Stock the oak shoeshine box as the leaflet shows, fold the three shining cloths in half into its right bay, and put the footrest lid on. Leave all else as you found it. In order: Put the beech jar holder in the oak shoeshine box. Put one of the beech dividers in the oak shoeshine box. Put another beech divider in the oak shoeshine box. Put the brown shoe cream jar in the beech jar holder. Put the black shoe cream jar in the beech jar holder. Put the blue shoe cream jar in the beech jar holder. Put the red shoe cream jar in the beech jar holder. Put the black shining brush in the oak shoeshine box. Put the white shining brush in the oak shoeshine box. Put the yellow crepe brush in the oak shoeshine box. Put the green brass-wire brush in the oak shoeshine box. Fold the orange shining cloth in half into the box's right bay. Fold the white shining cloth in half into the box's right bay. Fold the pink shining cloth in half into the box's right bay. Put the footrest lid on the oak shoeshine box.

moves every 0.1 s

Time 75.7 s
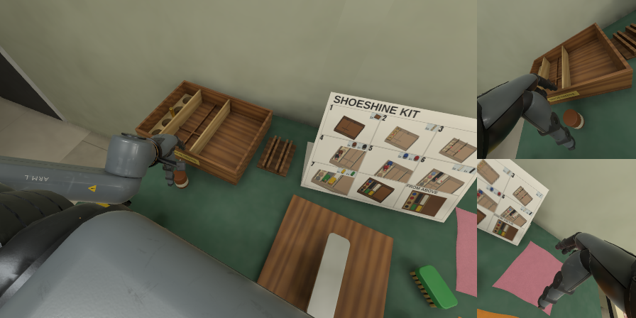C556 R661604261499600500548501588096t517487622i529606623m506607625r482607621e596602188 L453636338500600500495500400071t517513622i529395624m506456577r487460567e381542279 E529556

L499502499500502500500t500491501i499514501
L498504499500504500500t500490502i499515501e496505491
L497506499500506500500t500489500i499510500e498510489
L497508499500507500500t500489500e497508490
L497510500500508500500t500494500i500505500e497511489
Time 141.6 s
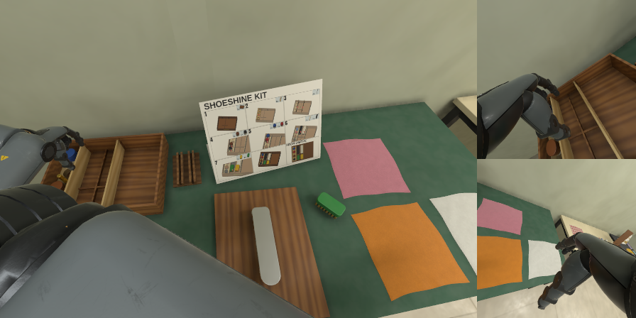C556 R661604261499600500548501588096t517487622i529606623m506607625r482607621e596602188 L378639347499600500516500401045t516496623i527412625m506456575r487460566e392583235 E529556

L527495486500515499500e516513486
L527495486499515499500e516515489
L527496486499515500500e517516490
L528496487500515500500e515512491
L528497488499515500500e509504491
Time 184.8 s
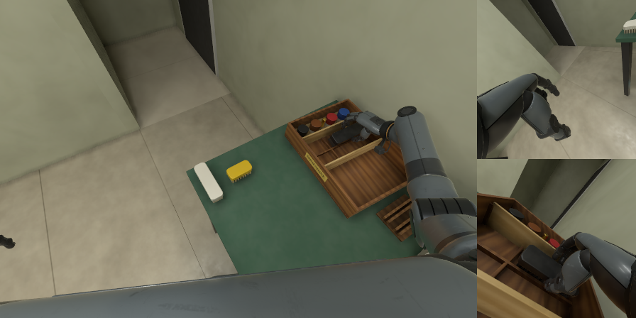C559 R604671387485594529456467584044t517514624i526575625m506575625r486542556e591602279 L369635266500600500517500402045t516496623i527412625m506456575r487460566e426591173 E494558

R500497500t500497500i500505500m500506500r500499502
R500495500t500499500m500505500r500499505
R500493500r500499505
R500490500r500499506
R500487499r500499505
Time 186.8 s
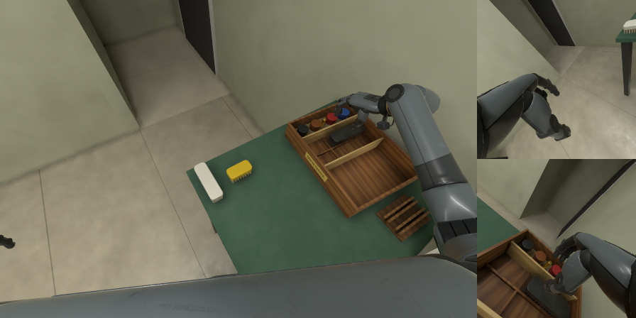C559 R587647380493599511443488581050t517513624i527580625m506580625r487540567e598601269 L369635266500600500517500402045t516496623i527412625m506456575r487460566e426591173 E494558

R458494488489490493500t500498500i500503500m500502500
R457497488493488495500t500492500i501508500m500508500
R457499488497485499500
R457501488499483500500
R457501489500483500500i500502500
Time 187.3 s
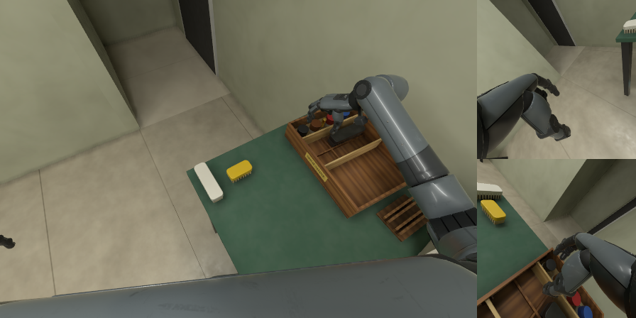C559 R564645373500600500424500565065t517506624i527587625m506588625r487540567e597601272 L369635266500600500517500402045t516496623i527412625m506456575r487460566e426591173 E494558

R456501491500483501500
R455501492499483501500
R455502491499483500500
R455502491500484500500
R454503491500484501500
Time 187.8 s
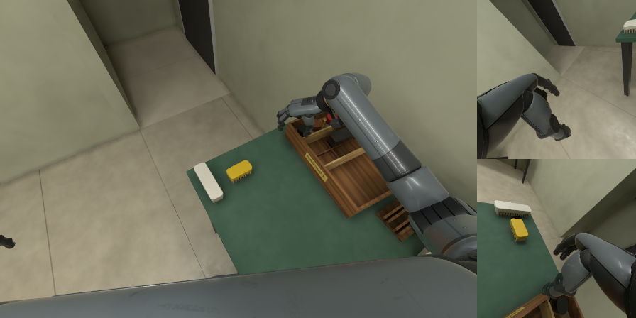C559 R540646368501600499408501538066t517505624i527588625m506588625r487540567e591602278 L369635266500600500517500402045t516496623i527412625m506456575r487460566e427591173 E494558

R453503491500483501500
R454502491500483500500
R454503490500484500500
R454503489500484500500
R455504488500483500500
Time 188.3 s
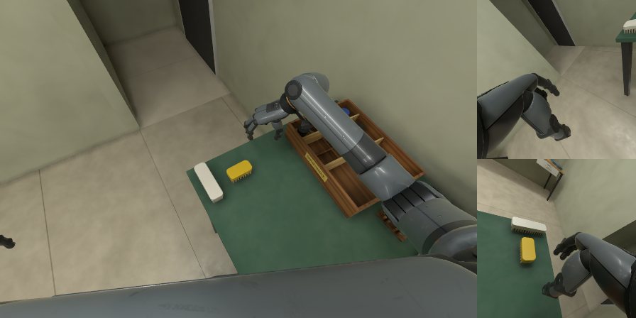C559 R515648363500600500400501508066t517505624i527588625m506588625r487540567e581603286 L369635266500600500517500402045t516496623i527412625m506456575r487460566e426591173 E494558

R455505488500483500500
R454507488499484501500
R454509487499484501500
R454510486500484500500
R454511486501483500500
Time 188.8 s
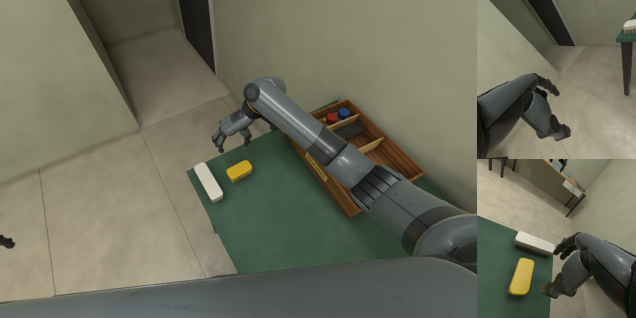C559 R491652355501600499403500477066t517505624i527588625m506588625r487540567e566602294 L369635266500600500517500402045t516496623i527412625m506456575r487460566e426591173 E494558

R455512486500484500500
R458512487500485500500
R462511488500487501500
R471509490500490501500
R480507493500493500500
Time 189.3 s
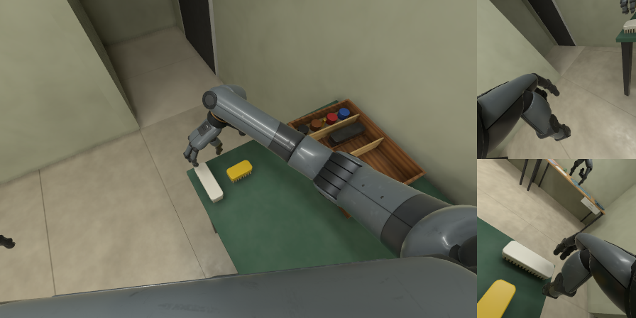C559 R470658349501600499412500452066t517505624i527588625m506588625r487540567e549598299 L369635266500600500517500402045t516496623i527412625m506456575r487460566e427591173 E494558

R489503497501496500500
hold
hold
hold
R500502499
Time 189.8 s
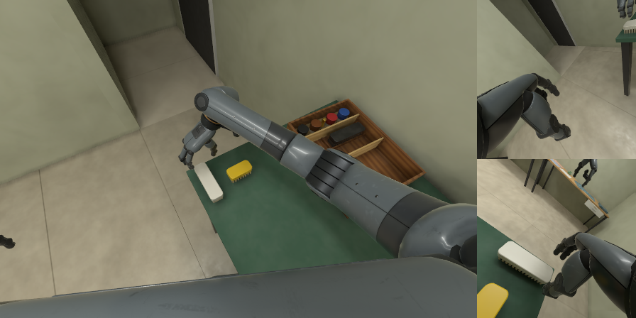C559 R467659348501600500414500449066t517505624i527588625m506588625r487540567e546597300 L369635266500600500517500402045t516496623i527412625m506456575r487460566e426591173 E494558

R499505497
R498509495
R498511495500499501500
R498514495
R498515495500499500500
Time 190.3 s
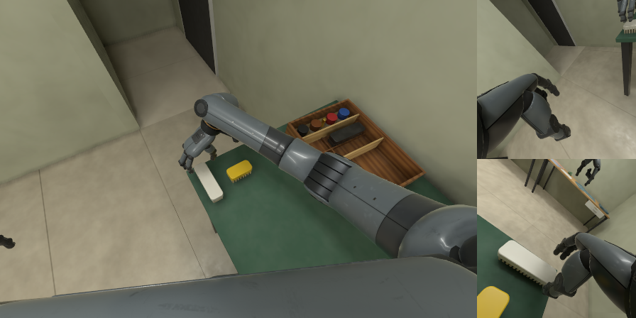C559 R466664346500600500414500448066t517505624i527588625m506588625r487540567e545599299 L369635266500600500517500402045t516496623i527412625m506456575r487460566e427591173 E494558

R498516496
R500516498
R500515500
R500513500
R500510500
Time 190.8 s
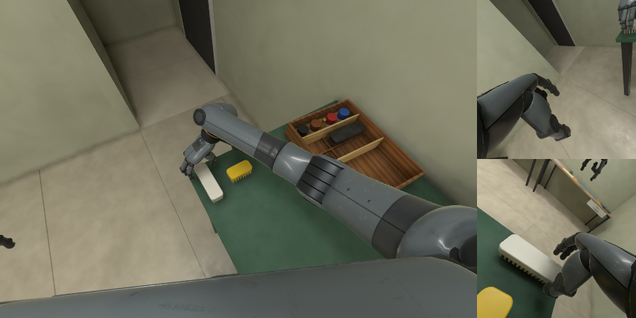C559 R465672345500600500415500448066t517505624i527588625m506588625r487540567e541599298 L369635266500600500517500402045t516496623i527412625m506456575r487460566e427591173 E494558

R500507500
hold
R500501500
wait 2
Rt500502500i500498500m500497500
Rt500505500i500496500m500495500
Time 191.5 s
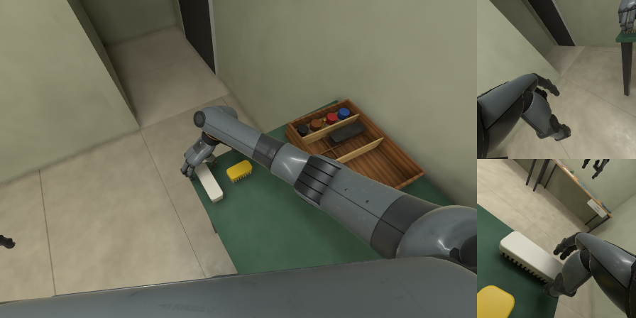C559 R465674345500600500415500448066t517505624i527588625m506588625r487540567e540598298 L369635266500600500517500402045t516496623i527412625m506456575r487460566e426591173 E494558

hold
Rt500504500i500496500m500495500
Rt500504500i500496500m500495500
Rt500504500i500495500m500495500
Rt500504500i500495500m500494500
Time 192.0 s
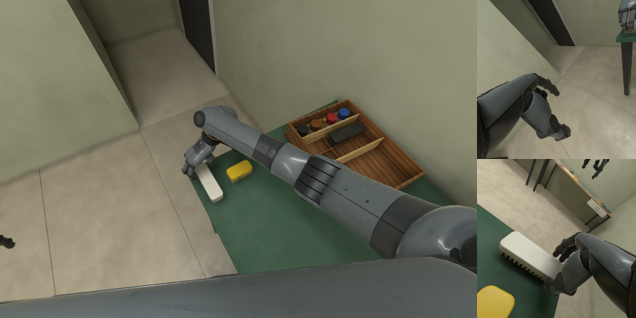C559 R465674345500600500415500448052t517512624i527581625m506580625r487540567e540598298 L369635266500600500517500402045t516496623i527412625m506456575r487460566e427591173 E494558

Rt500504500i500495500m500494500
Rt500504500i500495500m500494500
Rt500504500i500495500m500498500
Rt500499500i499494500m500500499
Rt500501500i500499500m500498499
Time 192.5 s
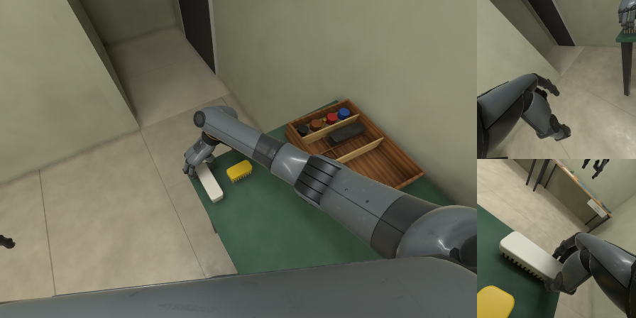C559 R465674345500600500415500448044t517514624i526574625m506575625r487540567e540598298 L369635266500600500517500402045t516496623i527412625m506456575r487460566e427591173 E494558

Rt500510498i500496499m500493498r500500499
Rt501521496i499492498m500490497r500500497
Rt502526495i499489498m500488497
R500498500t502524495i499489498r500500497
R500491500t502524495i499488498m500487497r500500497
R500482500m500487496r500500497
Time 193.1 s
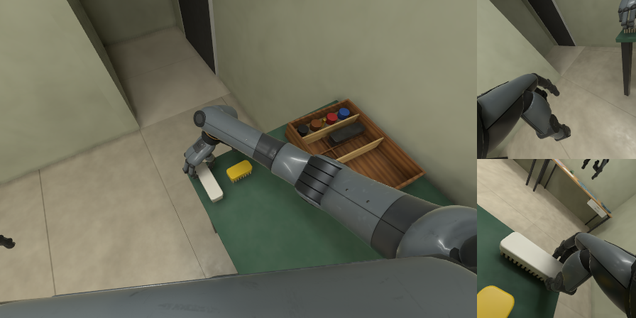C559 R465672345500600500415500448040t517517623i526574625m506574625r487540563e541599298 L369635266500600500517500402045t516496623i527412625m506456575r487460566e427591173 E494558

R500472500r500500497
R502467501
R504468502500503500500r500501497e518499504
R508472503499507500500e521500502
R517477505499510500500
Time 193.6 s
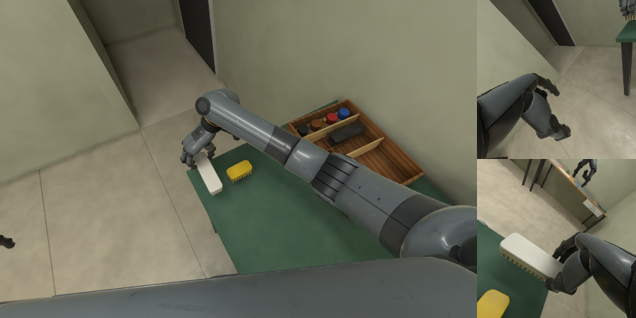C559 R467657346500600500412500452040t517517624i526573625m506573624r487541558e550599299 L369635266500600500517500402045t516496623i527412625m506456575r487460566e427591173 E494558

R526480507500513500500r500501499
R536483509500514500500
R542484511500514500500
R547486513499514500500r500501499
R550488513499514500500
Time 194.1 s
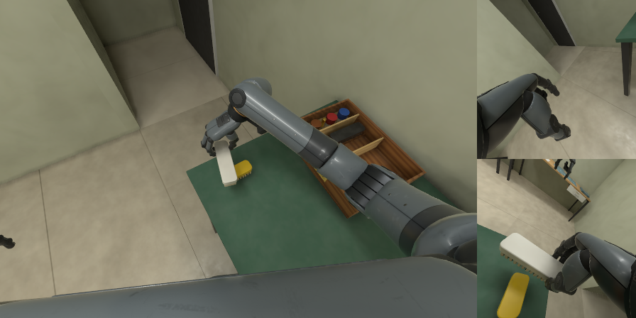C559 R486648351500600500403500476040t517517624i526573625m506573624r487542557e567602293 L369635266500600500517500402045t516496623i527412625m506456575r487460566e426591173 E494558

R551490512500514500500
R550491511500513500500
R547492510500513500500
R544493509499514500500
R543495507499514499500
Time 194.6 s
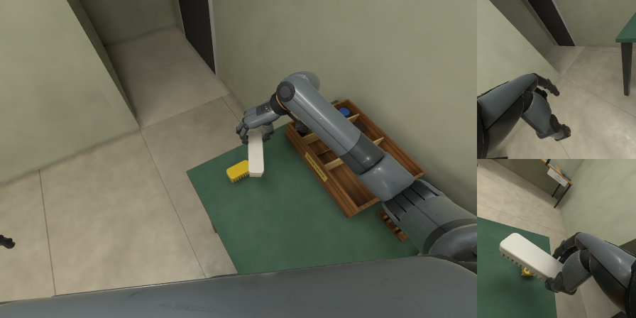C559 R512643357499600500400499502040t517517624i526573625m506573624r486543557e584602285 L369635266500600500517500402045t516496623i527412625m506456575r487460566e426591173 E494558

R543495506500514499500
R542495505500514500500
R543495503500514500500
R544495502500514500500
R544495502500514500500
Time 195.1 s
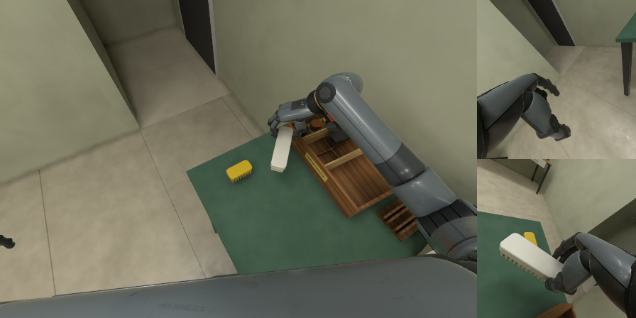C559 R536641360499600501404499528040t517517624i526573625m506573624r486543557e595601274 L369635266500600500517500402045t516496623i527412625m506456575r487460566e426591173 E494558

R543496503500514500500
R543496503500514499500
R543496503500515500500
R544497504500514500500
R543498505499514500500e506498488
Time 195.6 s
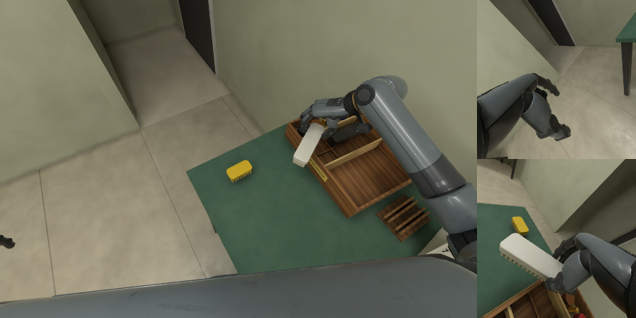C559 R559639361499600501415499553040t517517624i526573625m506573624r486543557e603599265 L369635266500600500517500402045t516496623i527412625m506456575r487460566e426591173 E494558

R543498507500514500500
R541499508500514499500
R541499510500514498500
R539500512499512495500
R539501513499511492500
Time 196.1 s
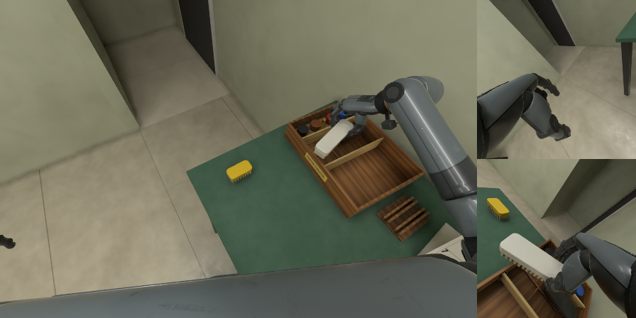C559 R582639366502600500431502572040t517517624i526573625m506573624r486543557e605597263 L369635266500600500517500402045t516496623i527412625m506456575r487460566e426591173 E494558

R539503515499510491500
R539505515499510491500
R539506516499510491500
R538507516500510491500
R535508516500510492500
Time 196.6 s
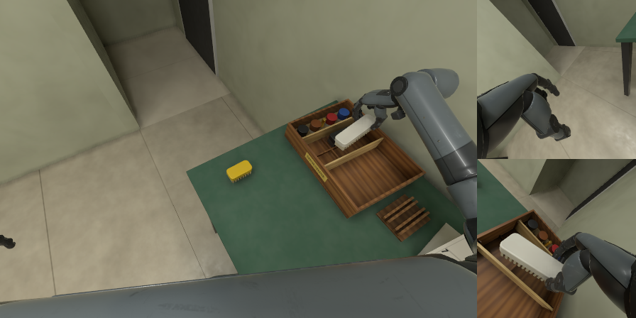C559 R603642375518598496447513584040t517517624i526573625m506573624r486543557e606593269 L369635266500600500517500402045t516496623i527412625m506456575r487460566e426591173 E494558

R531508514499509493500
R523506512499506494500
R516504509500504495500
R508502505
hold
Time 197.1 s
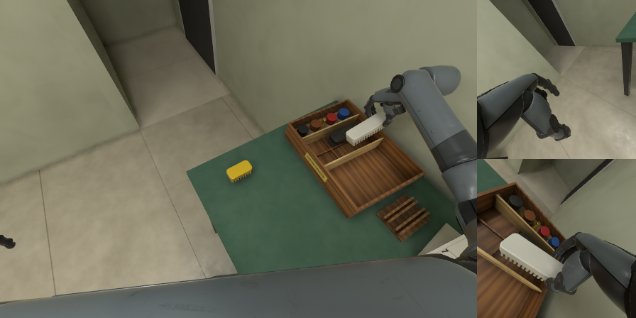C559 R615646380526596492458519589040t517517624i526573625m506573624r486543557e604591276 L369635266500600500517500402045t516496623i527412625m506456575r487460566e426591173 E494558

hold
hold
R500502500499501501500
R500506501498501502500
R501510502497501503500
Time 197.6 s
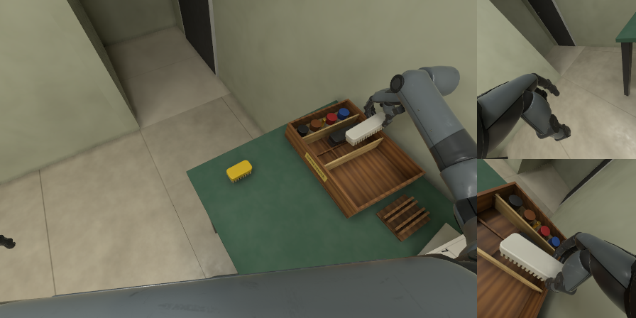C559 R615647381525596491458519589040t517517624i526573625m506573624r486543557e604591277 L369635266500600500517500402045t516496623i527412625m506456575r487460566e426591173 E494558

R501512502496501503500
R501514502497501502500
R500516501498501501500
R500517500499500501500
R500516499
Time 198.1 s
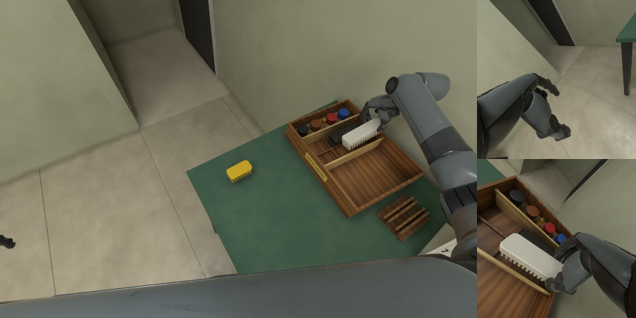C559 R615655381522597486459522588040t517517624i526573625m506573624r486543557e600591282 L369635266500600500517500402045t516496623i527412625m506456575r487460566e426591173 E494558

R500516499
R500516500
R500515500
R500514499
R500511499
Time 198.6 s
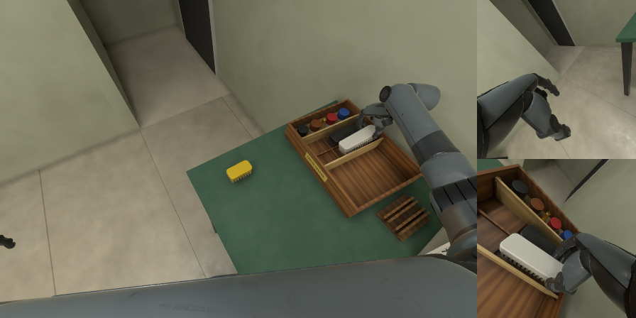C559 R615664381522597486458522588040t517517624i526573625m506573624r486543557e597593283 L369635266500600500517500402045t516496623i527412625m506456575r487460566e426591173 E494558

R500507500
hold
hold
hold
R500500499
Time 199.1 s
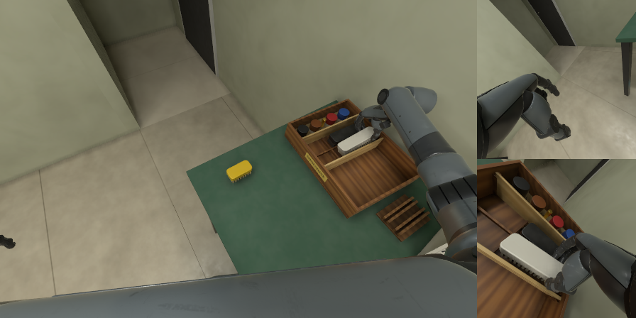C559 R615666381522597486458522588040t517517624i526573625m506573624r486543557e596593284 L369635266500600500517500402045t516496623i527412625m506456575r487460566e426591173 E494558

hold
R500501500
R500501500
R500502500t503525495i499488497
R500502500
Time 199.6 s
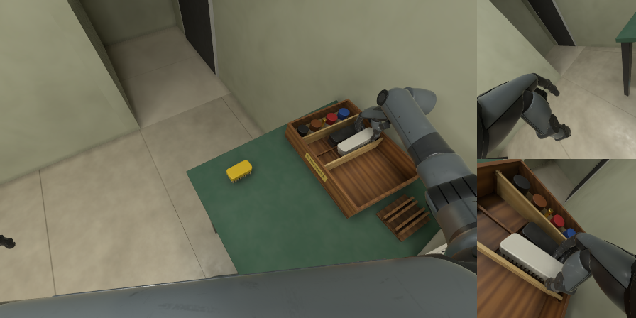C559 R615667381522597486458522588040t517516624i526573625m506573624r486543557e596593284 L369635266500600500517500402045t516496623i527412625m506456575r487460566e426591173 E494558

hold
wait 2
Rt501513498i500494499m500494499
Rt499500500i500499500m500499500
Rt500499500i500501500m500501500
Rt500499500i500502500m500502500
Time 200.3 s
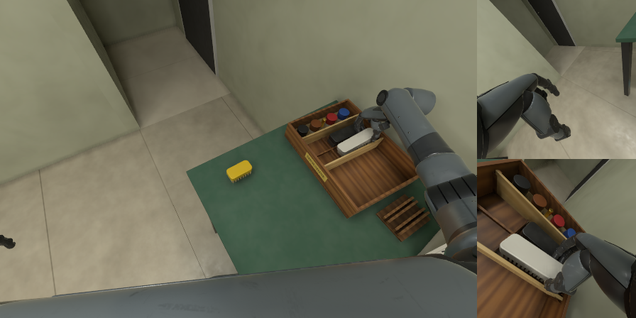C559 R615667381522597486458522588044t517514624i526575625m506574625r486543557e596593284 L369635266500600500517500402045t516496623i527412625m506456575r487460566e426591173 E494558

Rt500499500i500502500m500502500
Rt500498500i500503500m500503500
Ri500504500m500504500r500499502
Rt500499500m500504500r500499505
Rr500499505
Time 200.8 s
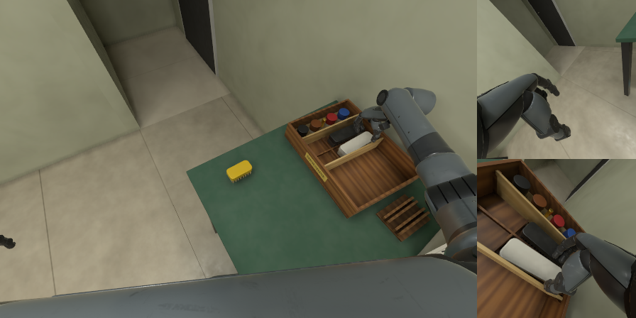C559 R615667381522597486458522588050t517512624i526579625m506579625r487541560e596593284 L369635266500600500517500402045t516496623i527412625m506456575r487460566e427591173 E494558

Rt500501500i500501500r500499506
Rr500499505
R500498500r500499504
R500495500
R500492500r500500501
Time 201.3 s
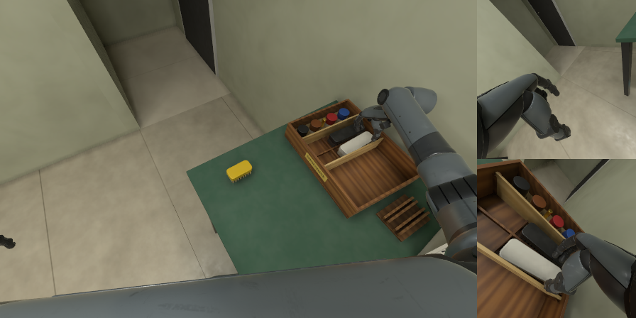C559 R615665381522597486458522588050t517513624i527580625m506580625r487540566e596593284 L369635266500600500517500402045t516496623i527412625m506456575r487460566e427591173 E494558

R499487499r500500501
R497481498
R493476496
R490473493
R492477494
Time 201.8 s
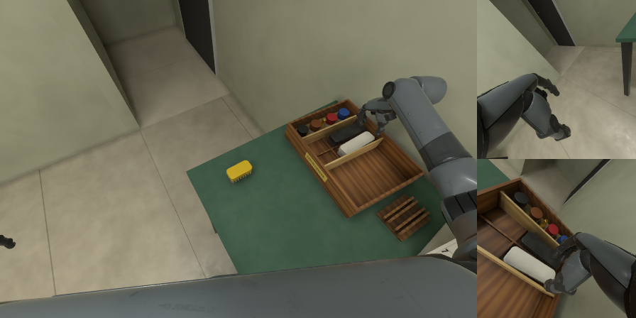C559 R612654379522597487458522588050t517513624i527580625m506580625r487540567e601593279 L369635266500600500517500402045t516496623i527412625m506456575r487460566e426591173 E494558

R496489497
hold
hold
hold
hold
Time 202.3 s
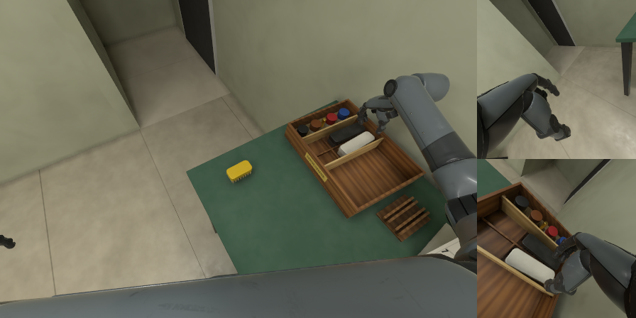C559 R612652378522597486459522588050t517513624i527580625m506580625r487540567e602593277 L369635266500600500517500402045t516496623i527412625m506456575r487460566e426591173 E494558

R491496497
R482493495
R473491493
R465489491t500497500i500503500m500503500
R458490489t500492500i501508500m500508500
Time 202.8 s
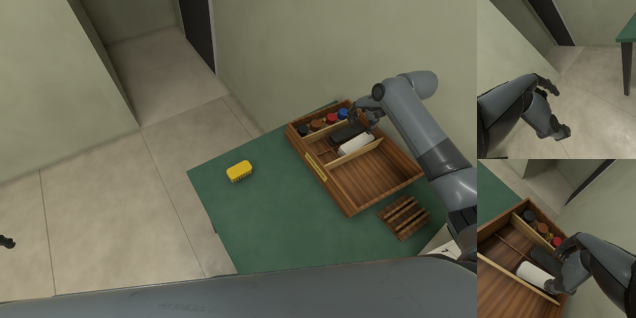C559 R599648375522597487459521589053t517512624i527581625m506582625r487540567e602595273 L369635266500600500517500402045t516496623i527412625m506456575r487460566e426591173 E494558

R453493489500499501500i501508500
R451497489501498503500
R451500488502498505500m500502500
R451502489503498506500
R451503489503497507500
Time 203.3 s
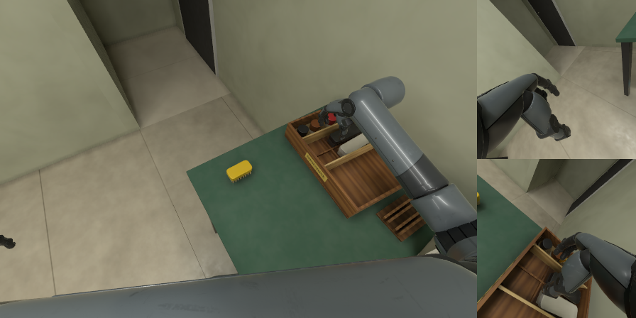C559 R572647369515598491455515588066t517506624i527588625m506588625r487540567e599601267 L369635266500600500517500402045t516496623i527412625m506456575r487460566e426591173 E494558

R451503489503497507500
R451503489504497506500
R450504489504497506500
R451504488503498506500
R451504488503498506500
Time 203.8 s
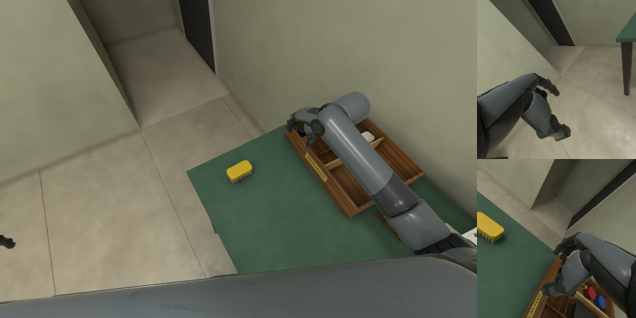C559 R546648363504600498450504586066t517505624i527588625m506588625r487540567e592608262 L369635266500600500517500402045t516496623i527412625m506456575r487460566e427591173 E494558

R452506488503498505500
R452508487501498503500
R452510486
R452512487
R453514487
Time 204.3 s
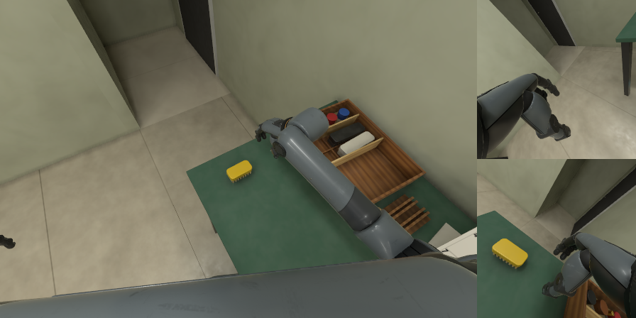C559 R520653356500600500448500585066t517505624i527588625m506588625r487540567e581615261 L369635266500600500517500402045t516496623i527412625m506456575r487460566e427591173 E494558

R457514487
R462514488
R471512490
R479508493
R489504496
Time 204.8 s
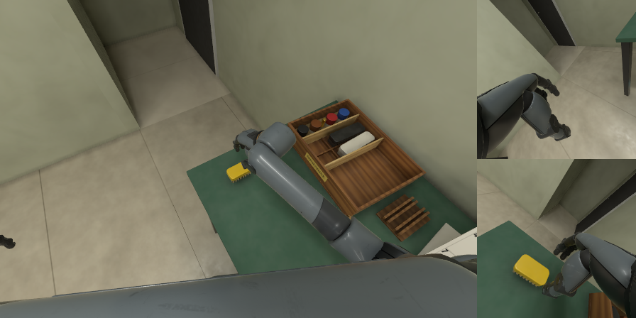C559 R503659351500600500448500585066t517505624i527588625m506588625r487540567e571618260 L369635266500600500517500402045t516496623i527412625m506456575r487460566e427591173 E494558

hold
hold
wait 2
R498502499
R496505498
R494509496
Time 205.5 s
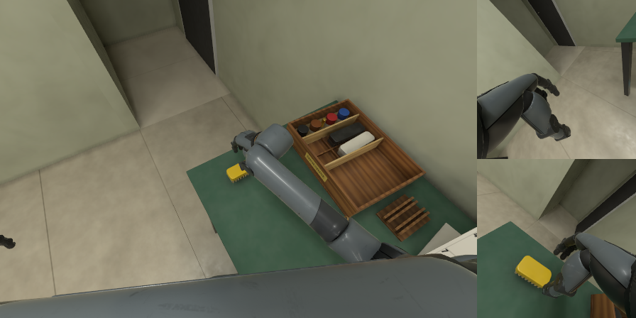C559 R502660351500600500448500585066t517505624i527588625m506588625r487540567e570618260 L369635266500600500517500402045t516496623i527412625m506456575r487460566e427591173 E494558

R493511496
R492513496500501500500
R493514496
R495516496
R496516497
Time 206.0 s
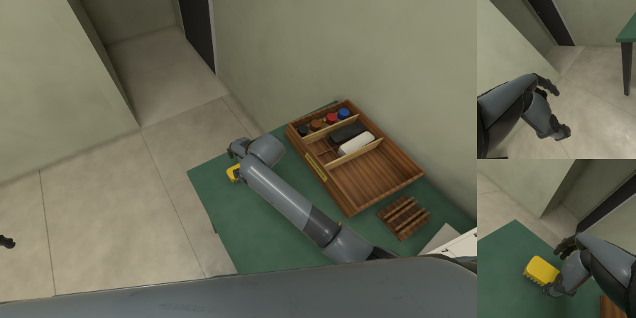C559 R498667349500600500449500586066t517505624i527588625m506588625r487540567e567619258 L369635266500600500517500402045t516496623i527412625m506456575r487460566e427591173 E494558

R498515498
R499514498
R500511499
R500508500
hold
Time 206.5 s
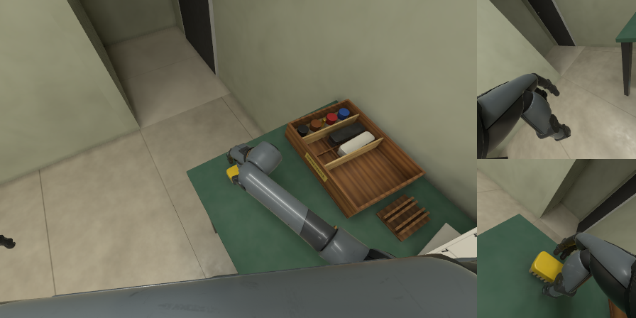C559 R498673348500600500449500586066t517505624i527588625m506588625r487540567e566620257 L369635266500600500517500402045t516496623i527412625m506456575r487460566e427591173 E494558

hold
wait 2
R500500500t500502500i500498500m500497500
Rt500505500i500496500m500495500
Ri500496500m500495500
Rt500504500i500495500m500495500
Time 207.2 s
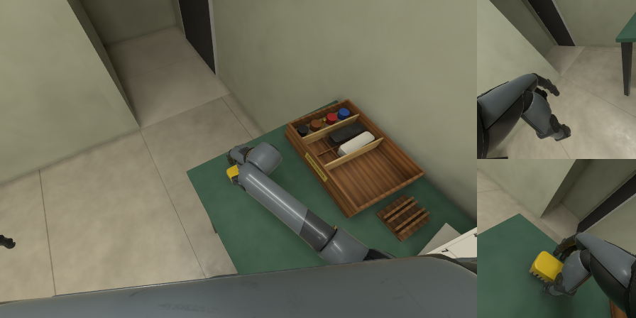C559 R498674348500600500449500586059t517509624i527585625m506584625r487540567e566620257 L369635266500600500517500402045t516496623i527412625m506456575r487460566e427591173 E494558

Rt500504500i500495500m500495500
Rt500504500i500495500m500495500
Rt500504500i500495500m500495500
Rt500504500i500495500m500495500
Rt500504500i500495500m500495500
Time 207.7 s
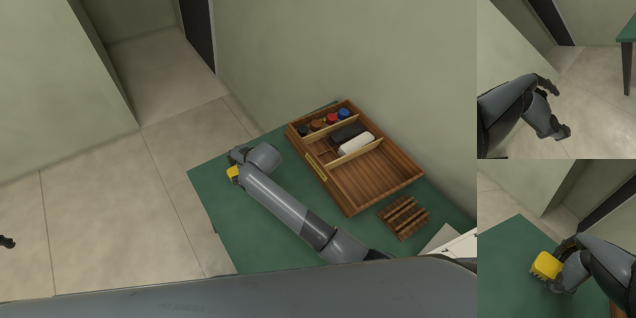C559 R498674348500600500449500586046t517514624i526577625m506577625r487540567e566620257 L369635266500600500517500402045t516496623i527412625m506456575r487460566e427591173 E494558

Rt500504500i500495500m500495500
Rt500499500i499495500m500500499
Rt500504499i500498499m500498499
Rt500512498i500496499m500495498r500500497
Rt501520497i500493499m500491498
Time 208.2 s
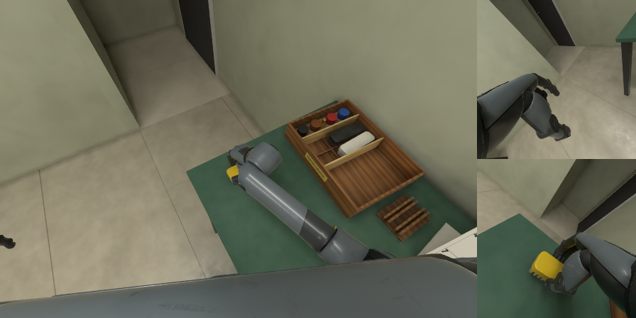C559 R498674348500600500449500586042t517516623i526574624m506574624r487540565e566620257 L369635266500600500517500402045t516496623i527412625m506456575r487460566e427591173 E494558

Rt501519497i499492499m500491498r500500497
R500498500t502519497i499490499m500490498r500500497
R500492500i499490498r500500497
R500483500r500500497
R501475500m500490497r500500497
